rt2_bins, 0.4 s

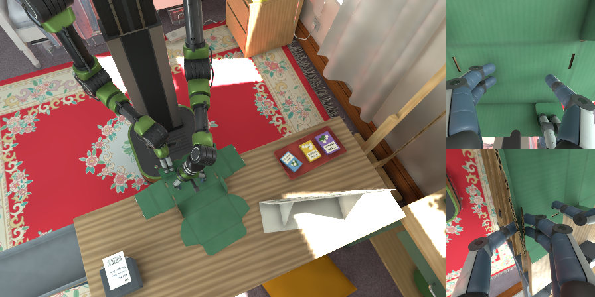R 461 -68 902, 45 0 -89, 89 1 45, 5, tips 0 -10 144, 12 12 146, -12 11 146. L 555 -5 891, 0 1 -100, 0 -100 -1, 80, tips 0 49 146, 12 -48 147, -12 -48 147. Base. Camera 1016 -72 2198, -38 18 -91, 39 92 1

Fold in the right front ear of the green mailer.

0 128 129 128 128 128 128 255 128 128 128 128 128 128 128 128 128 128 129 128 128 128 128 91 128 128 128 128 128 128 128 128 128 121 153 128
